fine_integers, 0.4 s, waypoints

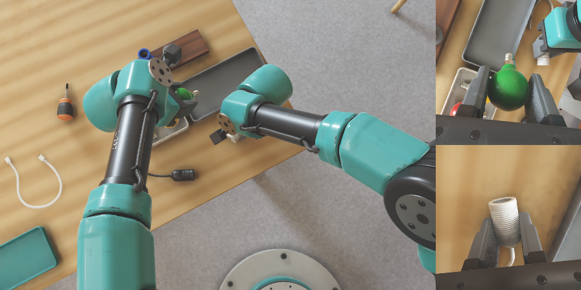R 654 -36 24, -9 25 -97, 87 49 4, 27. L 731 75 150, 7 -56 -82, -93 -34 15, 44. Camera 490 86 964, 15 -6 -99, -36 -93 0
65379,-3598,2433,-14665,-25339,-2506,2709,73086,7549,15040,21898,-14652,5364,4351

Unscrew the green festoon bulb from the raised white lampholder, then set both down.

65419,-3699,1825,-14684,-25333,-2508,29,74714,7506,13795,21288,-17466,5781,3742
